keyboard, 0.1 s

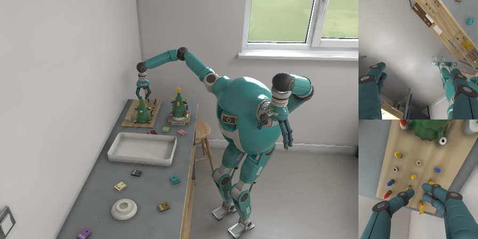R -285 1095 1976, -3 100 -1, -96 -3 -29, 15, tips 0 -16 145, 12 15 146, -12 16 146. L 358 746 1014, 0 100 0, -55 0 84, 126, tips 0 75 145, 12 -74 147, -12 -74 147. Base. Camera 1180, -1 55 84, 100 3 0

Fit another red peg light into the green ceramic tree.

R> a9 f4 w8 e1
